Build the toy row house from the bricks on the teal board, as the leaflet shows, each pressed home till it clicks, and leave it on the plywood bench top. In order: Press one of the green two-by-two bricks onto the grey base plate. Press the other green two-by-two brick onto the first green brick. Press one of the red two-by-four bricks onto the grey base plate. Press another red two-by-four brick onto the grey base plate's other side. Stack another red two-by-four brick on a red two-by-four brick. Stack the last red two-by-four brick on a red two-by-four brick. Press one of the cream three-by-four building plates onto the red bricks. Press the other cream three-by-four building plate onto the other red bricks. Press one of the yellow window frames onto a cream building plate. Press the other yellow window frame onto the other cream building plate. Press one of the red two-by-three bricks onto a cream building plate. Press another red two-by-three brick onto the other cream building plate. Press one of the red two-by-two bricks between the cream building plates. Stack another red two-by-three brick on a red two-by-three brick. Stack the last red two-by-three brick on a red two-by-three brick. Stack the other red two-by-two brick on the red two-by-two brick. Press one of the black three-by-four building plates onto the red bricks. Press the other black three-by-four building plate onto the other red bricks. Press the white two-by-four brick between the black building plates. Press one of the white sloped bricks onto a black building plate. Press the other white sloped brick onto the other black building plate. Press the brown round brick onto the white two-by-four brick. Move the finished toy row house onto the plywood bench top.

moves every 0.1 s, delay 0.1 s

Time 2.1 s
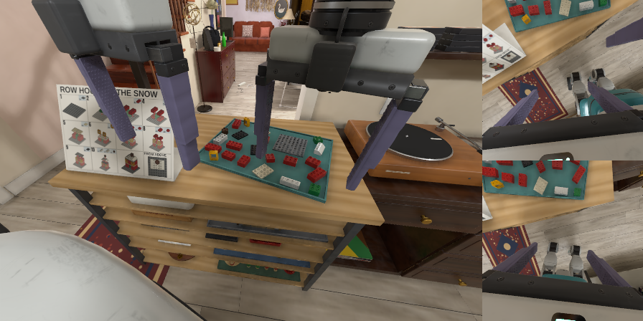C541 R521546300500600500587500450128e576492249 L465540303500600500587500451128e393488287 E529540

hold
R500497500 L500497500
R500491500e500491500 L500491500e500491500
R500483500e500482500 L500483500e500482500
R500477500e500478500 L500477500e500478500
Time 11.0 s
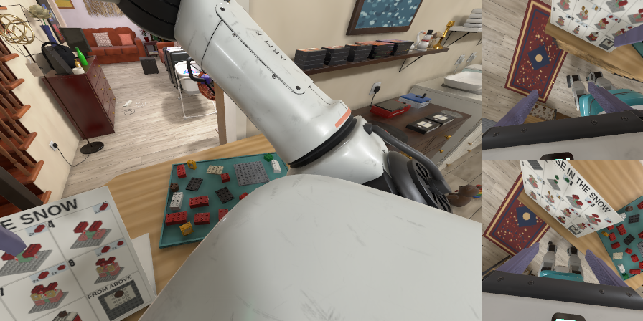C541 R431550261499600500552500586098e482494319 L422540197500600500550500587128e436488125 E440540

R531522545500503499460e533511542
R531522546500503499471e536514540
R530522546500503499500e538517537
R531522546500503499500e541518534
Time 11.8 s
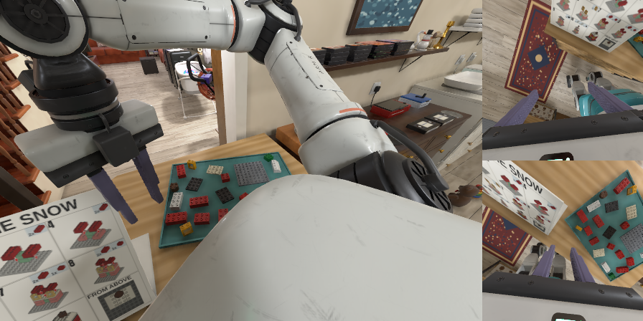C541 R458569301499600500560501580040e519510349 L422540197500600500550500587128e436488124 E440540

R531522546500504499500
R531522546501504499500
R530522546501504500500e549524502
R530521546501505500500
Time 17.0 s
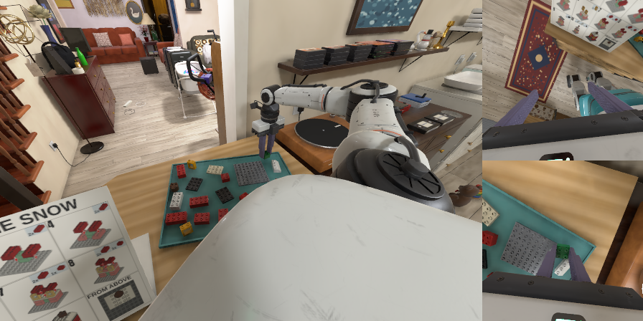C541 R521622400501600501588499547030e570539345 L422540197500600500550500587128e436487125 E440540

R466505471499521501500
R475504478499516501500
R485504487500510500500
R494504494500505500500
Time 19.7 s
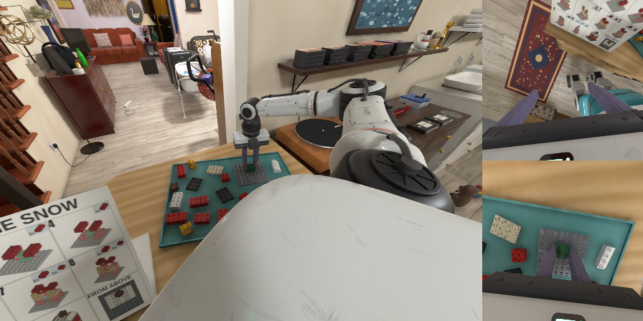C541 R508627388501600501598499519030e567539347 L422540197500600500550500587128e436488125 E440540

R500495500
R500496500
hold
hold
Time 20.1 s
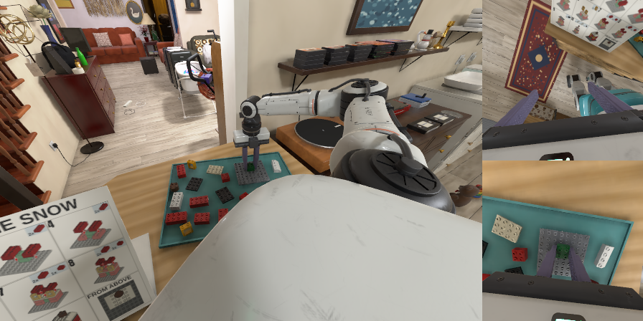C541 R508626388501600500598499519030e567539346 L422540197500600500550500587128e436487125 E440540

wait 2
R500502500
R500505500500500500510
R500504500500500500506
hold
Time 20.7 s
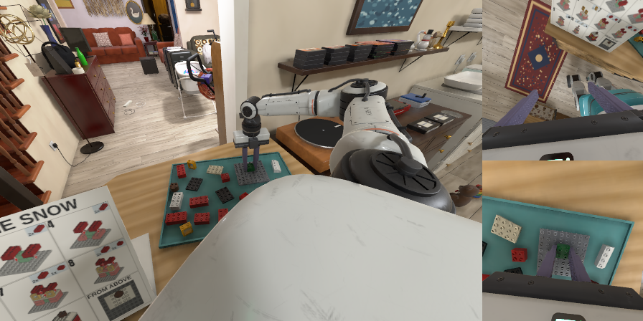C541 R508627388501600500598499519030e566539347 L422540197500600500550500587128e436487125 E440540

hold
R500499500
R500493500
R501484499
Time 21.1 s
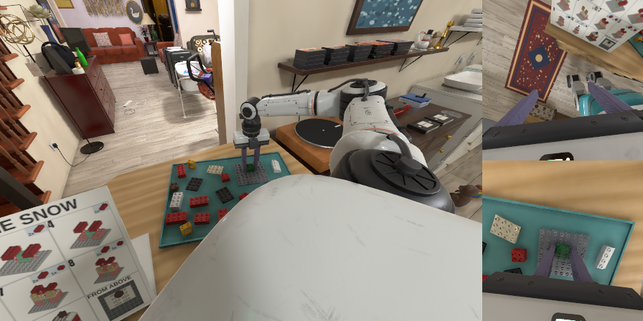C541 R508627388501600500598499519036e567539346 L422540197500600500550500587128e436488125 E440540

R504477495
R509475488500500500503
R520483476
R529494464
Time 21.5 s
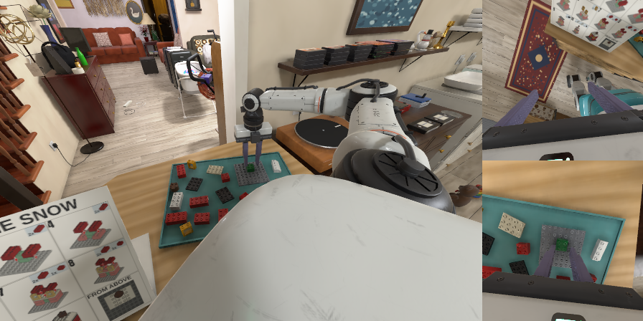C541 R512617382501600501598499519038e575540342 L422540197500600500550500587128e436487125 E440540

R535501457e541510467
R536504455499501500500e541510462
R536505455e537509459
R536504455499501500500e534507455
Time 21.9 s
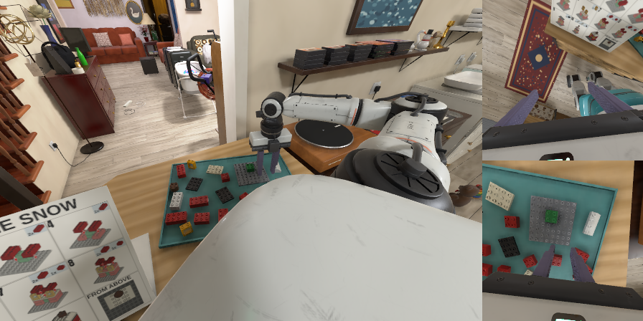C541 R526617365500600501598499519039e592543325 L422539197500600500550500587128e436487125 E440540

R536504454499501500500
R536504454499501500500
R534504457499501500500e523498445
R531504461499501500500e517498446
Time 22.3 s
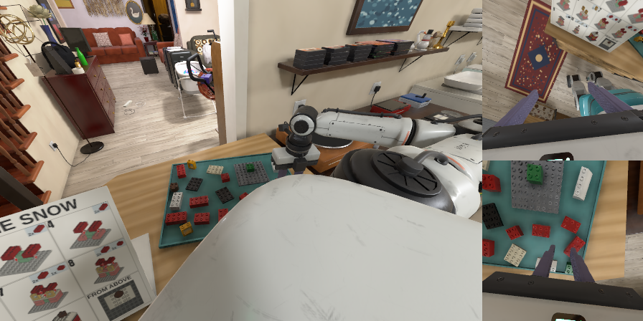C541 R541619345500600501599500517039e605544301 L422540197500600500550500587128e436488125 E440540

R523504472e511487461
R514503483e505480480
R506504492e501484495
R501505498e499490504
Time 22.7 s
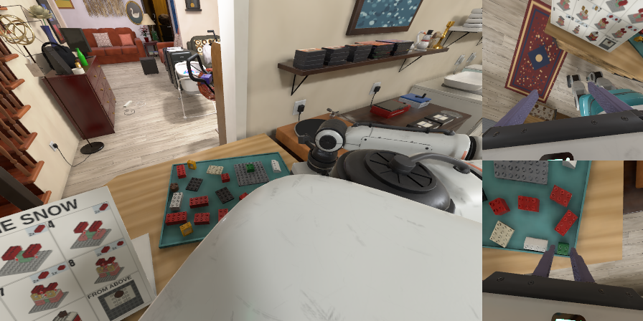C541 R550621334500600501599500517039e608538289 L422539197500600500550500587128e436487125 E440540

Re500494503
hold
R500500500
hold
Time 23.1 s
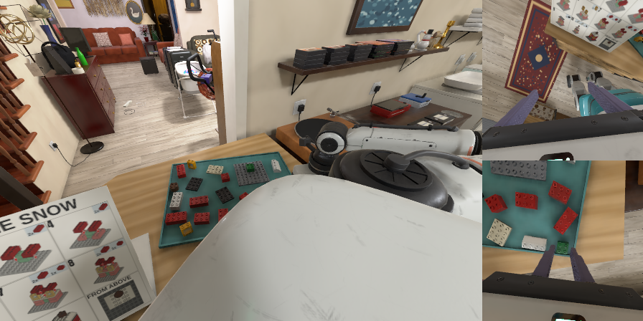C541 R550622334500600500599500516039e608536290 L422539197500600500550500587128e436487125 E440540

hold
R500504500e499498503
R500508500500501500500e498492507
R500512500e497488510
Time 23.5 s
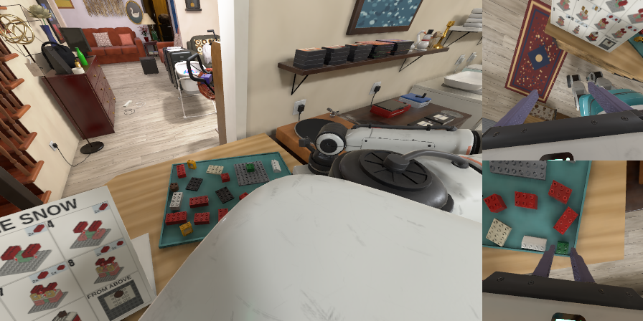C541 R550624334500600500599500516039e608535291 L422540197500600500550500587128e436488125 E440540

R500515500e496488512
R500512500e496489511
R501507500500500500500e497491508
hold
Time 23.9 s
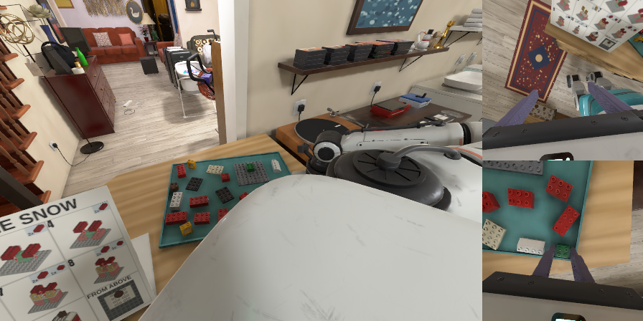C541 R550629334500600500599500516039e607530296 L422540197500600500550500587128e436488125 E440540

hold
hold
R499500500500500500481
hold
R500500500
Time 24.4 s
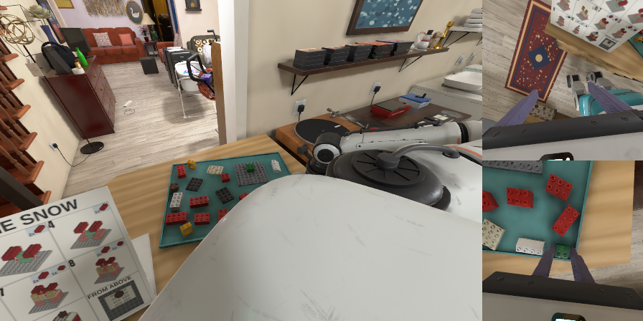C541 R550629334500600500599500516039e606530296 L422540197500600500550500587128e436488125 E440540

hold
hold
hold
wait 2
R500493501
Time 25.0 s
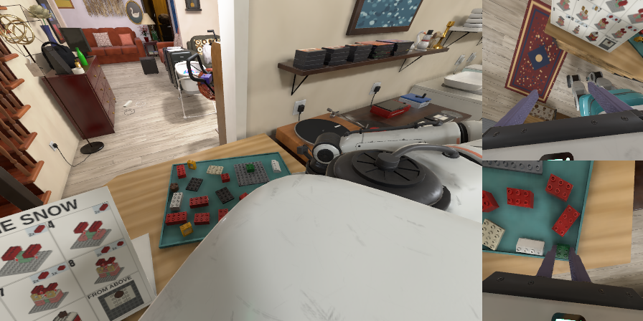C541 R550629334500600500599500516030e606530296 L422540197500600500550500587128e436488125 E440540

R498486502
R493482508
R487481516
R478487528e490508533
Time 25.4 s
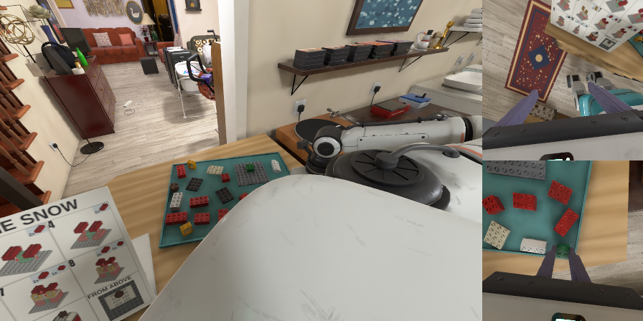C541 R548623337500600500599500516030e606529299 L422540197500600500550500587128e436488125 E440540

R470495538500499500500e484512546
R466499543e476512552
R465499543e474509548
R465498543501499500500e470509544
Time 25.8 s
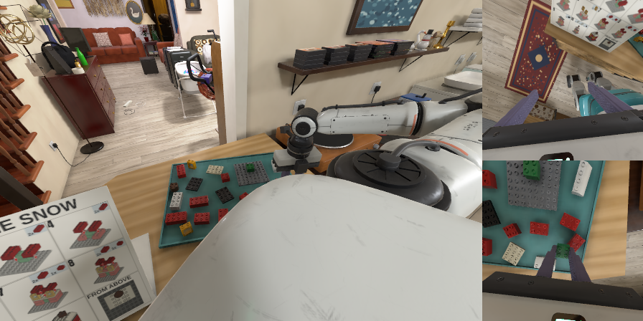C541 R535620353501600499599500517030e596534320 L422539197500600500550500587128e436487124 E440540

R465498544e469509540
R466499543501499500500
R466499543501499501500
R468499541
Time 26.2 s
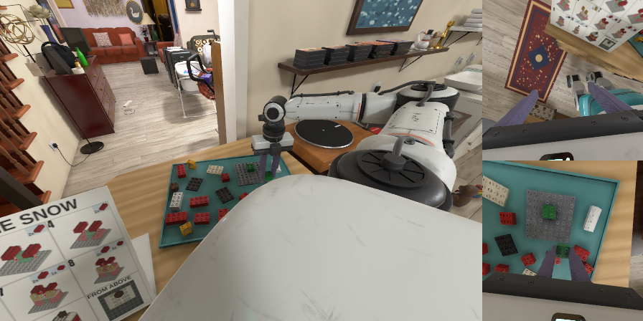C541 R519619372500600499598500518030e581537337 L422540197500600500550500587128e436488124 E440540

R471499537501499500500
R479501527
R488502516
R495502507
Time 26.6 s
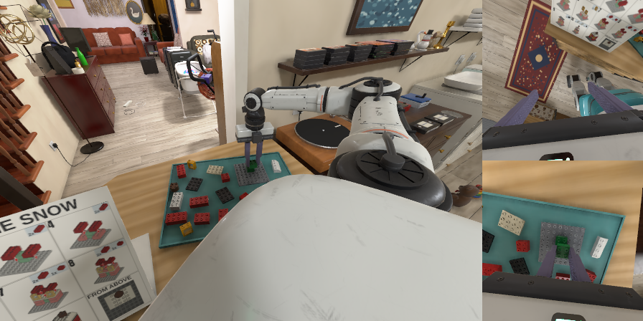C541 R508619386501600499598500519030e569538345 L422540197500600500550500587128e437488124 E440540

R499503502
hold
hold
R500501500
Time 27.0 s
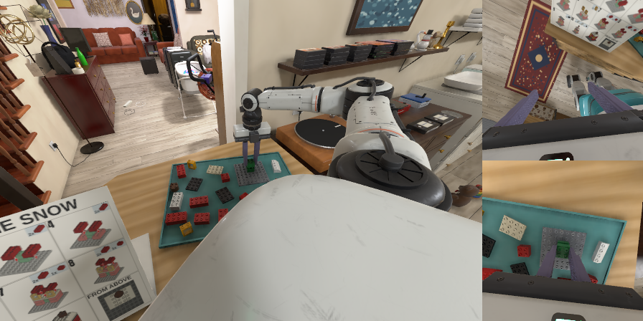C541 R508620387500600500598500519030e568538346 L422540197500600500550500587128e436488125 E440540

hold
hold
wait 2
R500501500
R500503500
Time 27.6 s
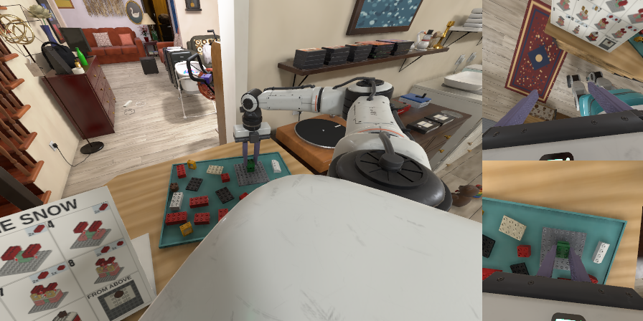C541 R508621387500600500598500519030e568538346 L422540197500600500550500587128e436488125 E440540

R500504500
R500504500
R500506500
R500508500
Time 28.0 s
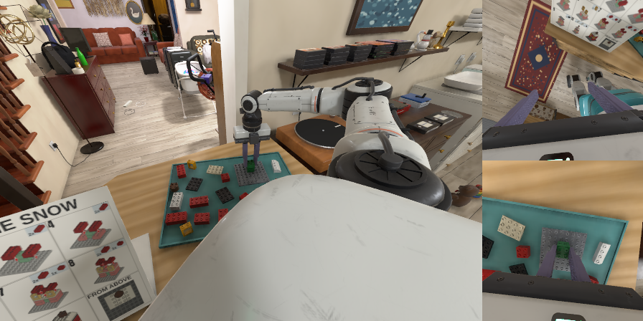C541 R508622388500600500598500519030e568538346 L422540197500600500550500587128e436488125 E440540

R500510500
R500509500
hold
hold
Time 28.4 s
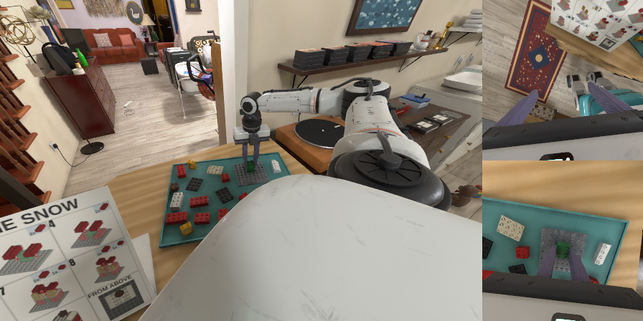C541 R507623388500600500598500519030e567538347 L422540197500600500550500587128e436488125 E440540

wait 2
R500505500
R501501500
R500499500
R500497500
R500496500
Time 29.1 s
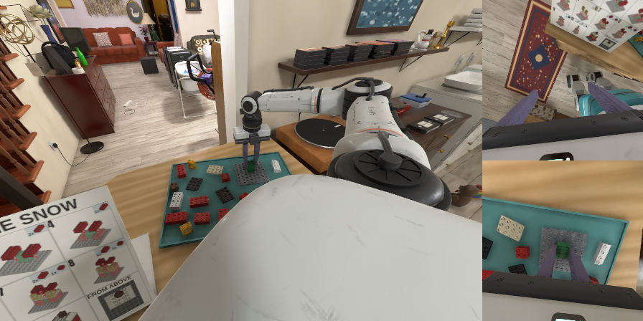C541 R508622387500600500598500519030e568538346 L422540197500600500550500587128e436487125 E440540

hold
hold
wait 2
R500502500
R500504500500500501510
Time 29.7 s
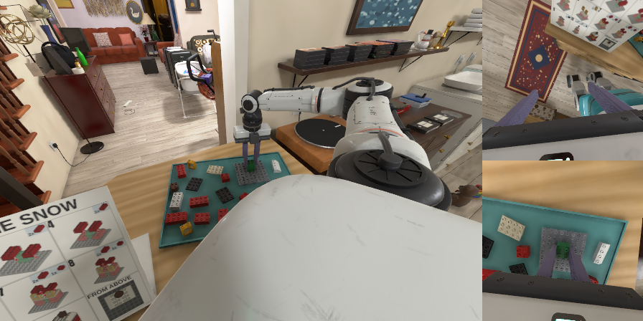C541 R508622387500600500598500519030e568538346 L422540197500600500550500587128e436488125 E440540

R500504500500500500506
R500501500500500500500
R500501500
hold
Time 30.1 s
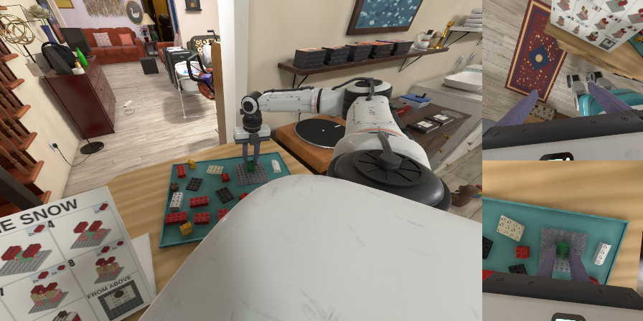C541 R508623388500600500598500519040e568538346 L422540197500600500550500587128e436488125 E440540

hold
R500499500
R500492500
R501484500
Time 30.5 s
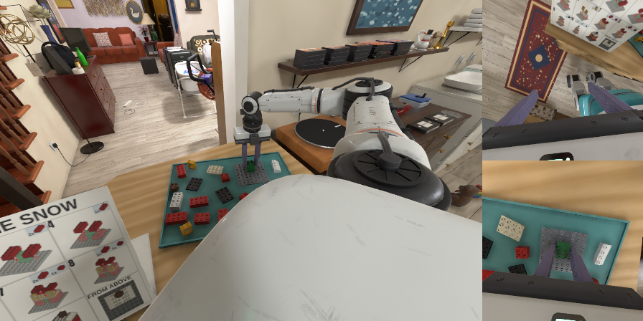C541 R508622387500600500598500519036e568538346 L422540197500600500550500587128e436488125 E440540

R503477497
R508474492500498500535
R520484482500490500500
R531497472500481500500e533498478
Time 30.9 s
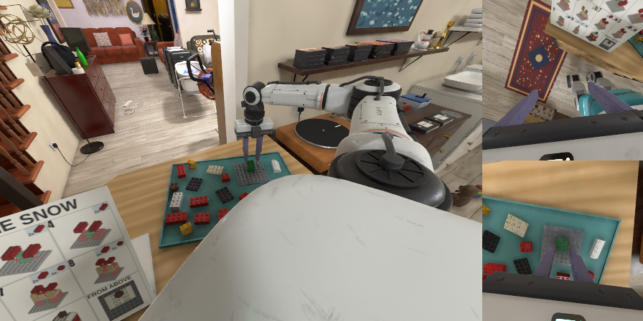C541 R510613385499600500598501522036e575537342 L422540197500600500550500587128e436488125 E440540

R539506465499474499500e539500471
R541510462499468499500
R541511462499465500500
R541511462499464500500
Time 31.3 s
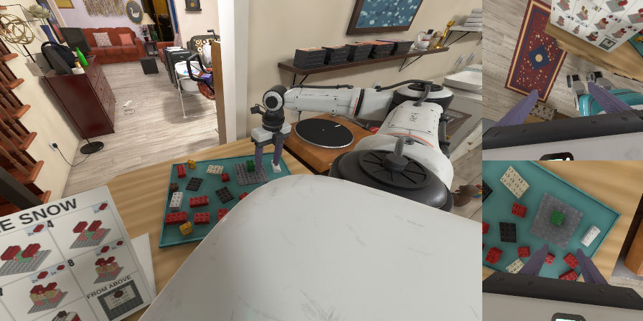C541 R529616367500600500575500566071e591535326 L422539197500600500550500587128e436487125 E440540

R539511463500466500500e531495456
R535510467500470500500e524496459
R525508476499477500500e515494471
R516506485499485499500e508497483
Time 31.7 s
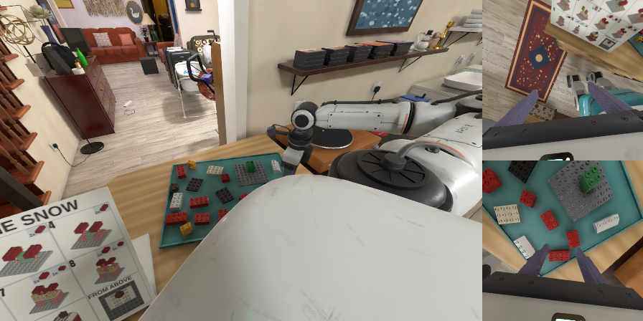C541 R543620354500600501542500591071e602533309 L422540197500600500550500587128e436487125 E440540

R507505494500493499500
R502506498
hold
R500501501499500500500
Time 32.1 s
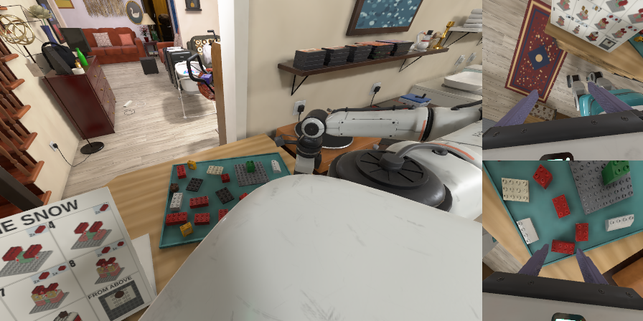C541 R546623352500600500533499594071e603533308 L422540197500600500550500587128e436488124 E440540

hold
R500500500500500500500
hold
hold
